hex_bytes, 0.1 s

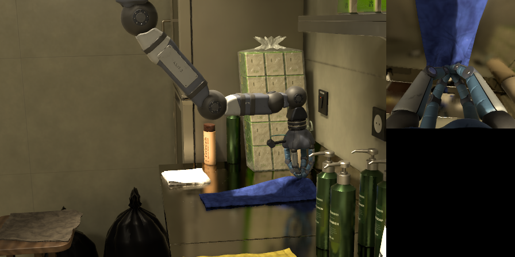R 336 499 1713, 8 100 2, 51 -6 86, 1, tips 0 -8 147, 7 -2 147, 0 9 147, -9 0 147. Base. Camera 1369, 0 20 98, 100 3 0

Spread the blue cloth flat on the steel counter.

7857727AB7CC79E7CBFFF800800800800800800800800800800800800800800800
